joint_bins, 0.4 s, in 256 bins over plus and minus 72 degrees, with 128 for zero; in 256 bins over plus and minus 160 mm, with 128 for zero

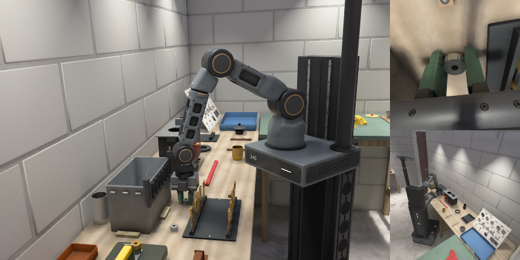R joints 17 52 110 0 18 -65, 448 -120 14, 0 0 -100, -74 67 0, 25. Torso joints 585. Base. Camera 1008 897 594, -50 -83 -26, -85 53 -4

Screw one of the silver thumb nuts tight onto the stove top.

128 125 130 128 129 128 34 128 128 128 128
